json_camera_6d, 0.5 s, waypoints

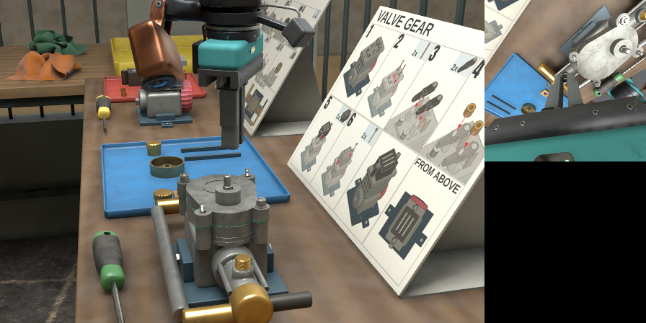R -12 -31 755, -1 93 36, -28 34 -90, 9. Camera 373, 0 -94 -35
{"arm": {"position": [-0.012, -0.031, 0.755], "rotation": [0.961, 0.103, -0.255, -0.275, 0.341, -0.899], "gripper": 0.009}}

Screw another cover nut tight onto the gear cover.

{"arm": {"position": [0.006, -0.013, 0.730], "rotation": [0.983, 0.065, -0.172, -0.184, 0.339, -0.923], "gripper": 0.000}}
